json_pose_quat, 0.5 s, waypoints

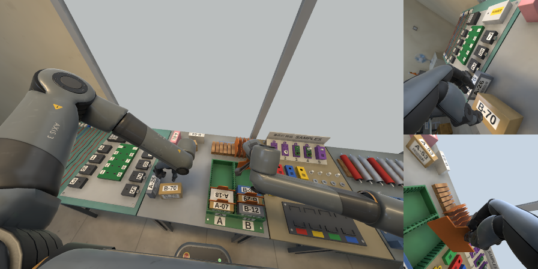R 483 -188 239, 14 -40 -91, 96 26 4, 0, tips 17 40 123, 24 53 125, 6 53 124, -13 42 57. L 409 196 136, -34 4 -94, -25 -97 5, 51, tips 17 -13 124, 27 -80 125, 6 -81 125, -13 -40 66. Base. Camera 130 7 742, 68 6 -73, 9 -100 0
{"right": {"position": [0.483, -0.188, 0.239], "rotation": [0.181, 0.596, 0.774, -0.116], "gripper": 0.000, "thumb": [0.017, 0.040, 0.123], "index": [0.024, 0.053, 0.125], "middle": [0.006, 0.053, 0.124], "ring": [-0.013, 0.042, 0.057]}, "left": {"position": [0.409, 0.196, 0.136], "rotation": [0.005, 0.976, -0.131, -0.174], "gripper": 0.051, "thumb": [0.017, -0.013, 0.124], "index": [0.027, -0.080, 0.125], "middle": [0.006, -0.081, 0.125], "ring": [-0.013, -0.040, 0.066]}, "base": [0.000, 0.000, 0.000]}

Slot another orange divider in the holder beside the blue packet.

{"right": {"position": [0.433, -0.196, 0.167], "rotation": [0.166, 0.706, 0.672, -0.149], "thumb": [0.023, 0.075, 0.104], "index": [0.022, 0.032, 0.115], "middle": [0.006, 0.036, 0.114]}, "left": {"position": [0.403, 0.284, 0.107], "rotation": [0.000, 0.979, -0.006, -0.204], "middle": [0.006, -0.081, 0.124]}}
